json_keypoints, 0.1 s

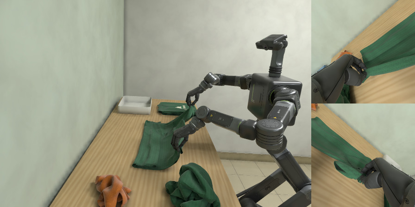R 421 -211 206, 3 0 -100, 100 0 3, 0, tips 15 50 120, 21 59 126, 3 56 125, -12 51 122, -28 53 110. L 525 254 120, 2 0 -100, -100 0 -2, 0, tips 18 -48 120, 25 -61 125, 5 -58 125, -13 -54 122, -28 -55 109. Base. Camera 624 1339 678, 3 -96 -29, -100 -5 5
{"right": {"points": [417.4, -210.5, 326.2, 410.6, -210.6, 205.9, 430.6, -210.6, 206.5], "thumb": [15.0, 50.0, 120.1], "index": [21.2, 59.0, 125.9], "middle": [2.7, 55.8, 124.8], "ring": [-12.1, 51.1, 122.0], "little": [-28.1, 52.8, 109.5]}, "left": {"points": [521.8, 254.1, 240.3, 514.7, 254.0, 120.1, 534.7, 254.1, 120.6], "thumb": [18.0, -47.6, 120.5], "index": [24.9, -60.9, 125.3], "middle": [4.7, -57.9, 124.7], "ring": [-12.7, -53.8, 121.8], "little": [-27.9, -55.5, 109.1]}, "base": [0.0, 0.0, 0.000]}

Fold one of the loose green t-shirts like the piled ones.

{"right": {"points": [395.2, -214.9, 300.3, 388.2, -214.9, 180.1, 408.2, -214.9, 180.6], "thumb": [20.0, 74.7, 105.0], "index": [19.7, 36.1, 115.8], "middle": [4.4, 45.0, 119.8], "ring": [-12.0, 50.8, 121.9], "little": [-28.0, 52.8, 109.5]}, "left": {"points": [501.5, 256.3, 225.5, 494.3, 256.2, 105.3, 514.3, 256.3, 105.8], "thumb": [20.1, -72.3, 105.9], "index": [20.0, -40.0, 116.5], "middle": [4.9, -48.8, 120.5], "ring": [-12.7, -53.7, 121.8]}}
